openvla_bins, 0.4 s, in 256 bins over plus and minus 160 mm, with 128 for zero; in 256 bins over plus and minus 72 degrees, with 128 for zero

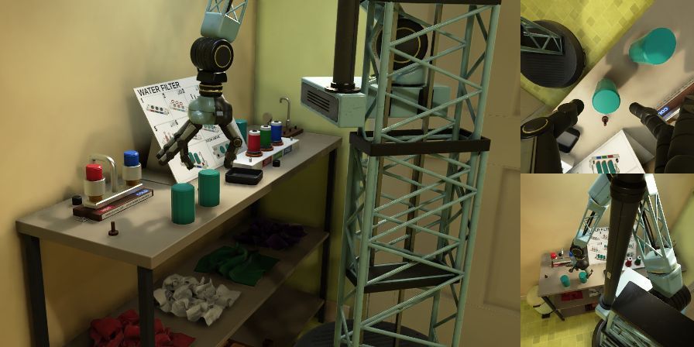R -136 -33 1511, -5 95 29, -96 3 -27, 79, tips 0 -53 176, 30 124 158, 0 49 178, -30 123 158. Camera 1400, 3 -95 -30

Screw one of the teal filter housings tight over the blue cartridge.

127 143 132 128 128 128 107 128 132 128 128 128 128 128 124 128 128 128 128
